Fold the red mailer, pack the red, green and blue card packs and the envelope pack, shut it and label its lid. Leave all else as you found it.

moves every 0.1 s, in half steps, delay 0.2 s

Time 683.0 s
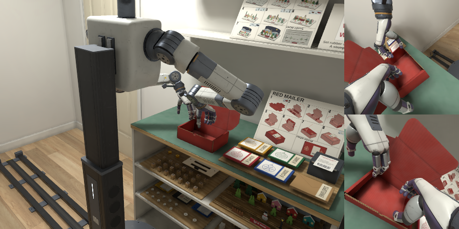C523 R544651572501600501566499575050t515514624i521579625m504579625r488579622l473581609e570584483 L520653606500600500430500572083t515502624i521404626m504404626r487403621l473406607e425613621

hold
hold
hold
L498500500
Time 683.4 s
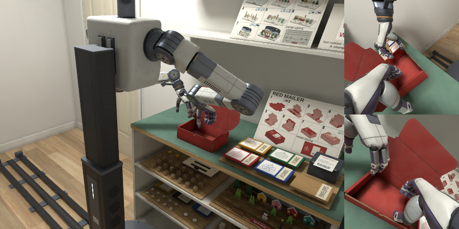C523 R544651572501600501566499575050t515514624i521579625m504579625r488579622l473581609e570584483 L520652606500600500430500572083t515502624i521404626m504404626r487403621l473406607e425613621

L496500499
L494500499497502497500e488496506
L490498498491500494500e479492514
L482498496488500491500e467490519
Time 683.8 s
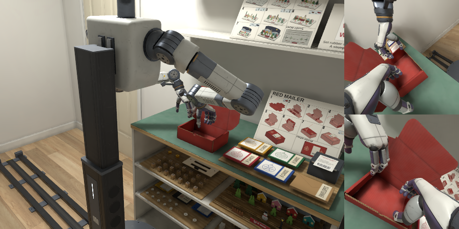C523 R544651572501600501566499575050t515514624i521579625m504579625r488579622l473581609e570584483 L519652606500600500431500572083t515502624i521404626m504404626r487403621l473406607e425613621

L477496495484498490500e458488523
L470492495478496487500e449484526
L466488496474494486500e440478530
L462484498472490488500e433472532
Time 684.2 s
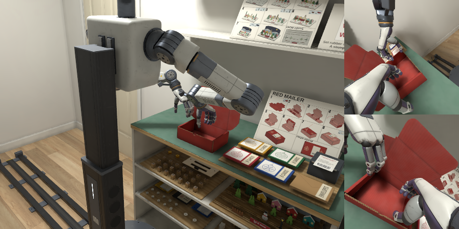C523 R544651572501600501566499575050t515514624i521579625m504579625r488579622l473581609e570584483 L516651605505600492431510572083t515502624i521404626m504404626r487403621l473406607e419611625

L458478503470486487500e429466533
L453474508468480489500e421458532
L451472518465474490500e417452531
L449470528465468492500e416446528
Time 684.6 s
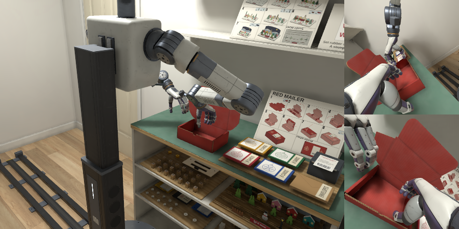C523 R544651572501600501566499575050t515514624i521579625m504579625r488579622l473581609e570584483 L509647604516595474428529563083t515502624i521404626m504404626r487403621l473406607e405605631

L449472538466462496500e417440524
L446474549469454501500e418432519
L444480559472448506500e419426515
L440488568473446510500e424424510
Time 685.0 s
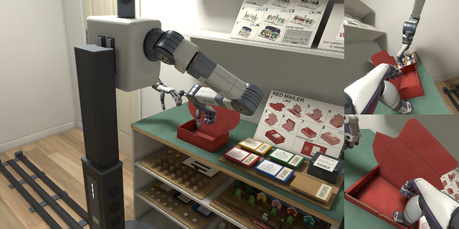C523 R544651572501600501566499575050t515514624i521579625m504579625r488579622l473581609e570584483 L499641608529586457419545537083t515502624i521404626m504404626r487403621l473406607e388594637

L434496577476442515500e429420507
L428502582479440520500e434420502
L421508581482442525500e439420497
L413514577486444528500e446422492
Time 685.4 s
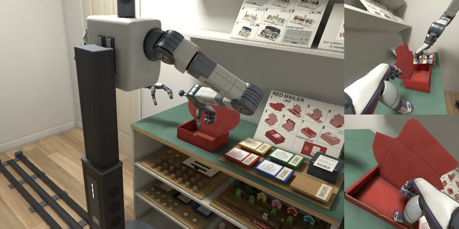C523 R544651572501600501566499575050t515514624i521579625m504579625r488579622l473581609e570584483 L487638622540580456410543495083t515502624i521404626m504404626r487403621l473406607e372578639

L410516572490446528500e453424490
L408518563492450529500
L408518553492456529500
L414516544492462525500
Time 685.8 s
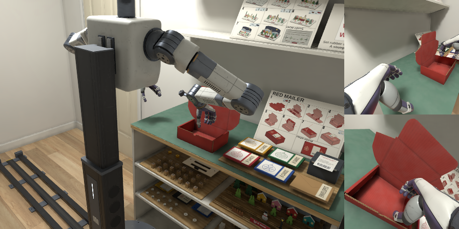C523 R544651572501600501566499575050t515514624i521579625m504579625r488579622l473581609e570584483 L470640638542583464414524454083t515502624i521404626m504404626r487403621l473406607e361562638

L425512534495468523500
L438510523496476520500
L453506516497482514500
L472504508498490508500
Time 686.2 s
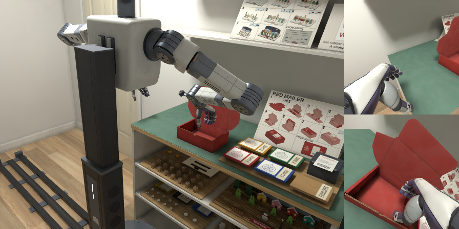C523 R544651572501600501566499575050t515514624i521579625m504579625r488579622l473581609e570584483 L452644648536589470428506431083t515502624i521404626m504404626r487403621l473406607e355550636

L489502504501496504500
hold
hold
hold
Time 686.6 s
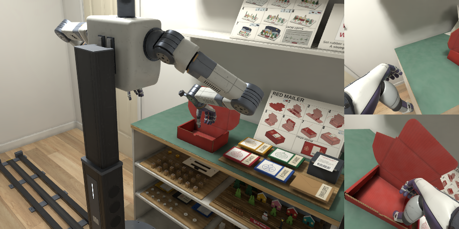C523 R544651572501600501566499575050t515514624i521579625m504579625r488579622l473581609e570584483 L445645650532591472434500425083t515502624i521404626m504404626r487403621l473406607e354547635

hold
L500500498
hold
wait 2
B500498500
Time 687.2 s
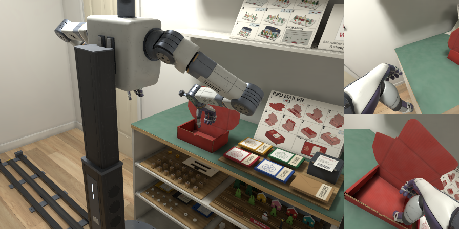C523 R544651572501600501566499575050t515514624i521579625m504579625r488579622l473581609e570584483 L446645650532591472434500425083t515502624i521404626m504404626r487403621l473406607e354547635

B500489500
B500476500
B500462500
B501452500
B501444500
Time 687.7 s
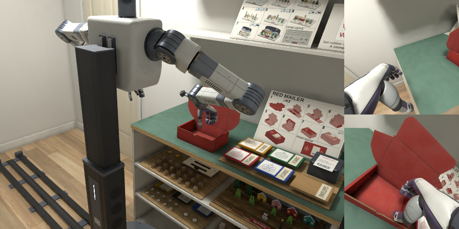C523 R546651569501600500566499575050t515514624i521579625m504579625r488579622l473581609e574584480 L448645648532590472434500425083t515502624i521404626m504404626r487403621l473406607e357547631

B500439500
B501438500
B501440501
B500445501
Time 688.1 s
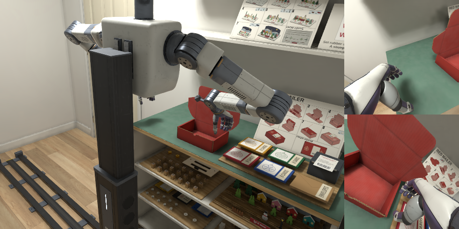C523 R565651553501600501566499575050t515514624i521579625m504579625r488579622l473581609e592584464 L467645631532591472434500425083t515502624i521404626m504404626r487403621l473406607e375547616

B501452500
B501464500
B500476500
B500488500
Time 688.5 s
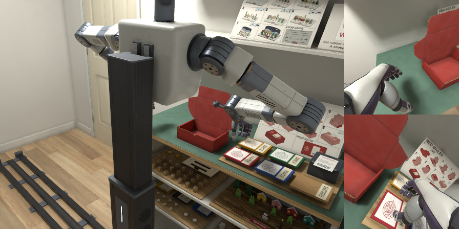C523 R584651536500600501566499575050t515514624i521579625m504579625r488579622l473581609e610584448 L486644615532591473434500425083t515502624i521404626m504404626r487403621l473406607e394547599

hold
hold
hold
hold
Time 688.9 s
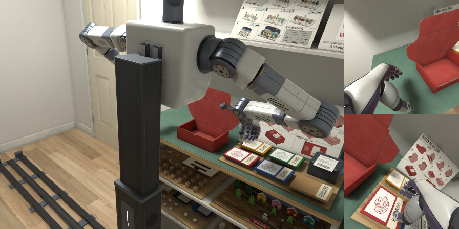C523 R589651532500600501566499575050t515514624i521579625m504579625r488579622l473581609e615583443 L491645610532591473434500425083t515502624i521404626m504404626r487403621l473406607e399547595

hold
Ri500501501 B500500500
Rt500492502i500511500m500505500r500501500
Rt498474498i500527495m500521497r500513499l499506499
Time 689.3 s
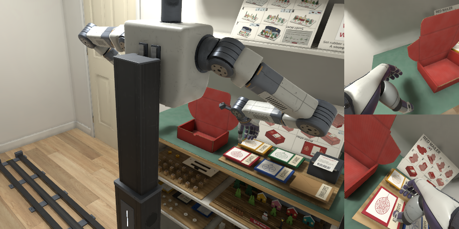C523 R589651532501600501566499575050t515514624i521579625m504579625r488579622l473581609e615584444 L490645611532591472434500425083t515502624i521404626m504404626r487403621l473406607e398547595

Rt501459489i500537489m500533493r499529495l498519494
Rt499461484i500535486m500539487r500540488l498530487
Rt501473484i500523488m500532485r500536485l498532481
Ri500514491l500522484
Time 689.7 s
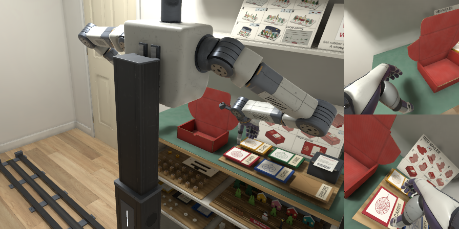C523 R588651533501600501566499575096t514491623i521604621m504598623r488593621l472589608e615584444 L490645611532591472434500425083t515502624i521404626m504404626r487403621l473406607e398547595

Rt501495495r500512493l500511490
Rr500505497l500506493
R500510500t500506505i500494505m500491508r500494506l501495505
R502544498t500510509i500493506m500493506r500494505l501498502
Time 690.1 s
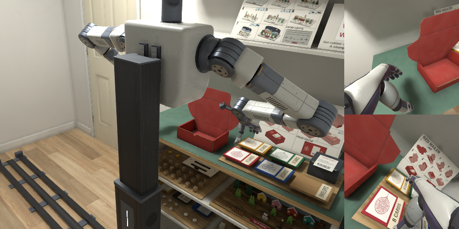C523 R589651532501600501566499575096t515464607i521629608m504630608r487629606l470621588e615584444 L490645611532591473434500425083t515502624i521404626m504404626r487403621l473406607e398547595

R502576498t500507505i500495503m500498500r500494505l501498503
R502592498t500501501i500494505m500495504r500494504l500498502
R502586498t500501500i500495504m500496504e481530510
R502576498m500496504e485526511
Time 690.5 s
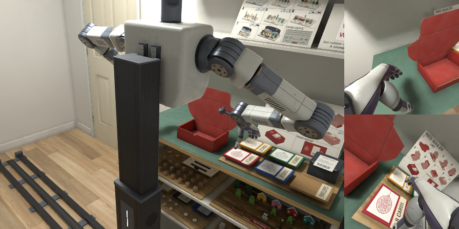C523 R589659532500600501566499575096t515471614i521623613m504624613r487624610l472618591e613587444 L490645611532591472434500425083t515502624i521404626m504404626r487403621l473406607e398547595

R500556500t500503501m500497501e488520510
R498532500t500503502
Rt500504502i500496501m500497501
Rt500498499i500500499m500500501
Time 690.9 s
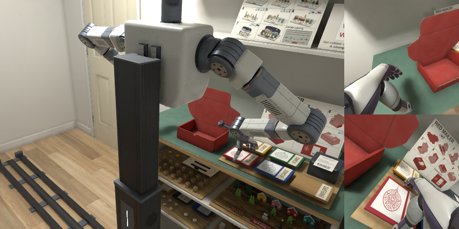C523 R589675532500600501566499575096t515473614i521618617m504620617r488619614l471616593e610592446 L490645611532591472434500425083t515502624i521404626m504404626r487403621l473406607e398547595

Rt500499500i500501500
Rt500500501m500501500
Rt500501501i500501500
Rt500501500
R502498500
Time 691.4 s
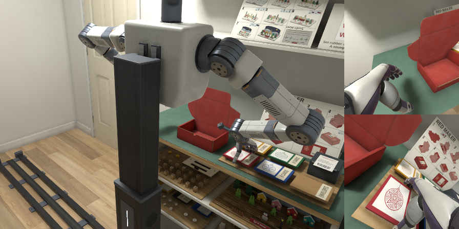C523 R589676532501600501566499575096t515474615i521619617m504619618r488619614l471616593e610593446 L490645611532591472434500425083t515502624i521404626m504404626r487403621l473406607e398547595

hold
hold
hold
Rt503499501i500495503m500495504r499496504l498495504
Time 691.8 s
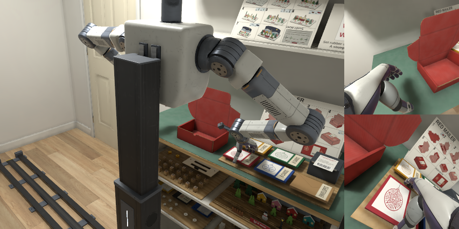C523 R589676532501600501566499575096t515475616i521619616m504619618r488619614l471616593e610593446 L490645611532591472434500425083t515502624i521404626m504404626r487403621l473406607e398547595

Rt504507505i501488505m500489503l499494505
Rt505516508i501488505m500488503r500495504
Rt500512505i500487504m500488502r500494504l501496503
Rt499509503i499488503m500490503l501496503
Rt497505501i499487503m500491503l501496503
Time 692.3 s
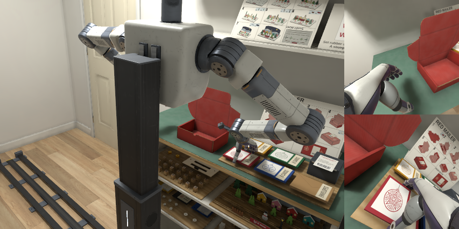C523 R589676532501600501566499575096t519483621i522608621m504608621r487615618l470610598e610593446 L490645611532591472434500425083t515502624i521404626m504404626r487403621l473406607e398547595

Rt498505501i499487502m499490502l501496503
Rt497507502i499487502m499488501
Rt497509502i500487502
Rt497508502m500490501
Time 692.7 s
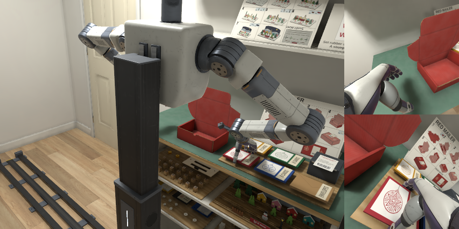C523 R589676532501600501566499575096t517482620i521603622m503603623r487611621l472605602e610593446 L490645611532591472434500425083t515502624i521404626m504404626r487403621l473406607e398547595

Rt498508502
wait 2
R500488500
R500470500
R497436505
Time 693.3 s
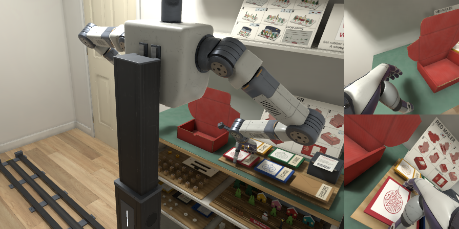C523 R589676532501600501566499575096t516482620i521602622m503603623r487611621l472605602e610593446 L490645611532591472434500425083t515502624i521404626m504404626r487403621l473406607e398547595

R492412510
R493404523e522472513
R500416539e520478529
R490446561e511498554
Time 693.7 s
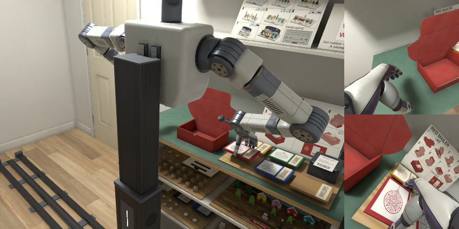C523 R589664533501600501566499575096t516482620i521602622m503603624r487611621l472605602e612589445 L490645611532591472434500425083t515502624i521404626m504404626r487403621l473406607e398547595

R475476576e496522575
R450494577e481538586
R429498570e470544588
R416500563e462544588
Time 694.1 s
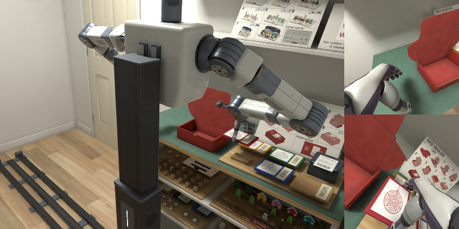C523 R586652544500600501566499575096t516482620i521602622m503603624r487611621l472605602e614589455 L490645611532591473434500425083t515502624i521404626m504404626r487403621l473406607e398547595

R414502563e456542588
R418504566e450536585
R419506570e444530586
R423508571e442524583
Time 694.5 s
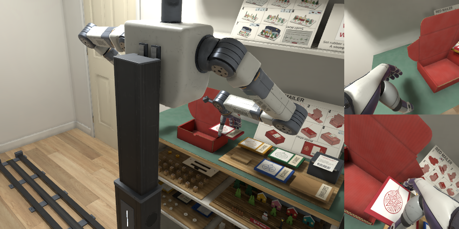C523 R571653557501600501566499575096t516482620i521602622m503603624r487611621l472605602e606597473 L490645611532591472434500425083t515502624i521404626m504404626r487403621l473406607e398547595

R427508572e439520581
R428508574e435516580
R431508571e437510572
R455506545
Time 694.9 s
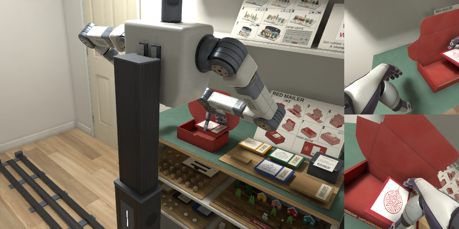C523 R555654572501600500566499575096t516482620i521602622m503603624r487611621l472605602e594603490 L490645611532591472434500425083t515502624i521404626m504404626r487403621l473406607e398547595

hold
R500500502
hold
hold
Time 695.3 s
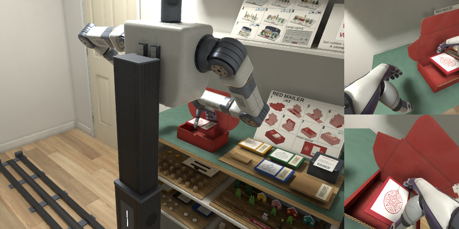C523 R545656582501600500566499575096t516482620i521602622m503603624r487611621l472605602e585604500 L490645611532591472434500425083t515502624i521404626m504404626r487403621l473406607e398547595

R505524507
R509550516
R508566512500498500500
R503566503
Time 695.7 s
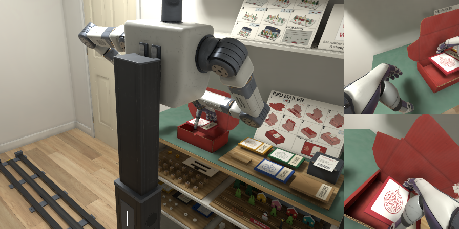C523 R546657582501600501566499575096t516482620i521602622m503603624r487611621l472605602e585604500 L490645611532591473434500425083t515502624i521404626m504404626r487403621l473406607e398547595

R499568496e483514494
R497566495e482512498
R497556497
R498542500
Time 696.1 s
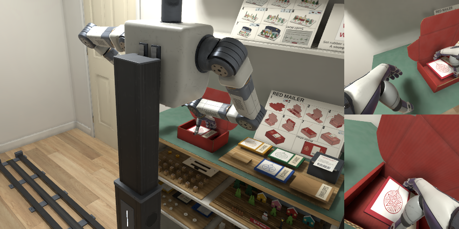C523 R546671583501600501565499576096t516482620i521602623m503603624r487611621l472605602e581607499 L490645611532591472434500425083t515502624i521404626m504404626r487403621l473406607e398547595

R500522500
R500508500
Rt500508502
hold
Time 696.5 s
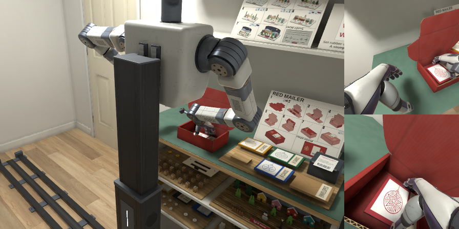C523 R546679583501600501565498576096t516482620i521602623m503602623r487611621l472605602e578609499 L490645611532591472434500425083t515502624i521404626m504404626r487403621l473406607e398547595

Rt499508502
Rt499504501i500494501m500495501
Rt499500500i500499500m500500501
Rt499498499i500502500m500502500r500502499l500502498
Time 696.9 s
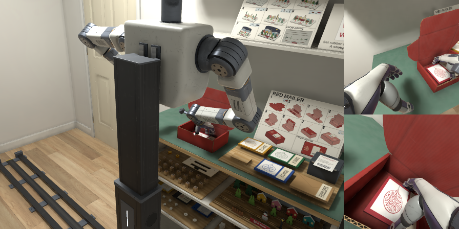C523 R546679583501600502565498576096t517482620i521602623m503602623r487611621l472605602e578609499 L490645611532591473434500425083t515502624i521404626m504404626r487403621l473406607e398547595

Rt499496498i500504500m500504500r500505497l500504497
Rt499494496i500511499m500513497r500506496l500507495
Rt499493495i500511497m501513498r500501499l500503498
R498480498t501492494i500505498m501512498r501499500
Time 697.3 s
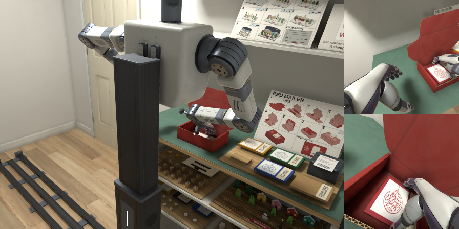C523 R546679583501600502565498576096t517479619i521605622m503604623r487613620l472606601e578609499 L490645611532591473434500425083t515502624i521404626m504404626r487403621l473406607e398547595

R497438495t499498498i500496501m501506499r501494503l500496503
R497400493t499509503i499489504m500500499r501492504l500495504e536478502
R503386488t500520506i499484505m500496500e542472503
R516402473t501527506i499485504m500492501r500503498l500503498e547474490
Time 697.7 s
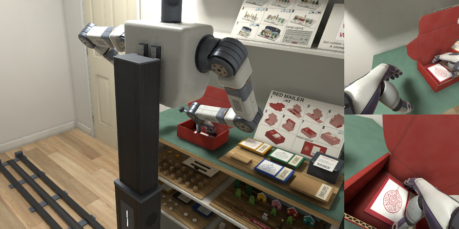C523 R546675583501600501565498576096t516480618i521612620m504609623r488613619l472609599e579609498 L490645611532591472434500425083t515502624i521404626m504404626r487403621l473406607e398547595

R540426448t501522504i500490502m500493502e558480462
R559456427t499485497i501513496m500506500l500504497e568482435
R577478421m500508499e571480420
R583492422e567476412
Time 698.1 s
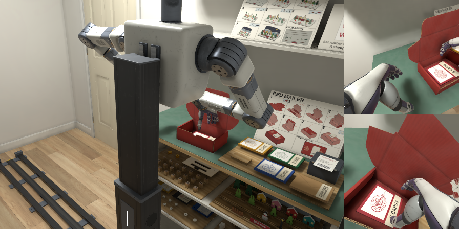C523 R549655577501600501565498576080t516505624i520595626m504604623r488611619l472608600e589604496 L490645611532591472434500425083t515502624i521404626m504404626r487403621l473406607e398547595

R586496425e564472408
R586498429e555466408
R589498432t500499499e552460407
R591498434e545454408
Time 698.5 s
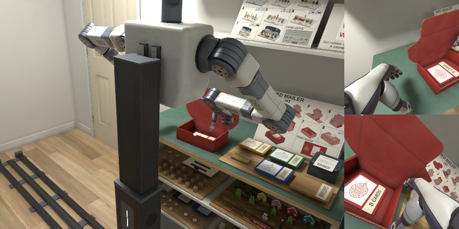C523 R565652561501600501565499576096t515483621i521611621m504612622r488613618l472609599e603599478 L490645611532591472434500425083t515502624i521404626m504404626r487403621l473406607e398547595

R594498437e538450410
R597500444e531446415
R603500453e527446424
R606500464e522448437
